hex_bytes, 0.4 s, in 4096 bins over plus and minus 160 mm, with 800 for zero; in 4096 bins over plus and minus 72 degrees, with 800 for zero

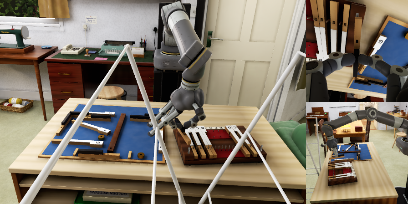R 124 461 789, -4 99 16, -97 0 -24, 5, tips 0 -16 158, 30 126 155, 0 12 160, -30 115 166. Base. Camera 570, 1 42 91, 100 -3 0

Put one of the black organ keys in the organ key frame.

8E55E18D782B7FB8C9FFF800800800800800800800800800800800800800800800
